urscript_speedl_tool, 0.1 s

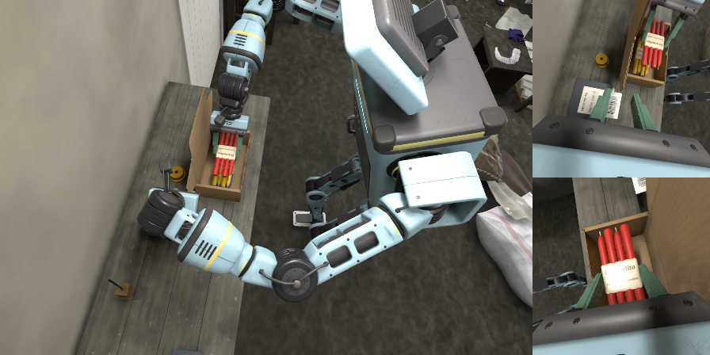R -34 908 544, -7 85 -53, -99 0 12, 61. L -137 820 352, 7 83 56, 99 0 -12, 35. Base. Camera 1022, 9 89 45, 99 -10 0

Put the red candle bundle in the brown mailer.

speedl(in_tool([-0.058, 0.015, 0.095, 0.00, 0.00, 0.00]), a=5) # right
rq_move(132) # right
speedl(in_tool([0.000, 0.000, 0.000, 0.00, 0.00, 0.00]), a=5) # left
rq_move(173) # left
set_base([0.000, 0.000, 0.00])
